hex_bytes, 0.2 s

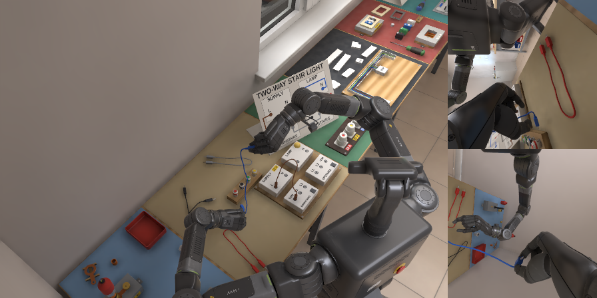R 64 957 781, -81 57 12, -15 0 -99, 1, tips 16 34 125, 16 56 126, 7 45 63, -10 43 56, -22 42 51. L 6 1283 703, 17 73 67, -96 -4 28, 16, tips 15 -25 124, 15 -69 125, 6 -43 74, -10 -40 66, -21 -39 60. Base. Camera 1379, -2 78 63, 100 3 0

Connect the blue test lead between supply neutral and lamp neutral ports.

7E07FA7FA74280477CFEA8008008008008008008008008008008008008008008007FF7E68037907CEA50D63800800800800800800800800800800800800800800800800800800
